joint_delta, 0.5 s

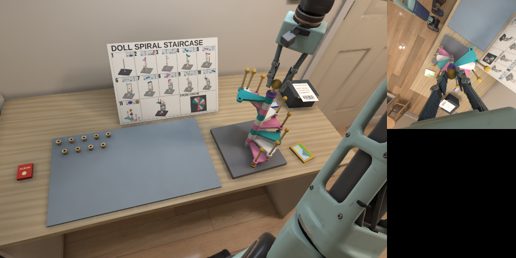R joints 71 31 40 84 -20 72 25, 415 -364 331, 0 0 -100, 81 59 0, 25. Torso joints 366. Base. Camera 62 152 770, 52 -37 -77, -47 -88 10

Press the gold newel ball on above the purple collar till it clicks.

R497508492518495474504490 B500500500
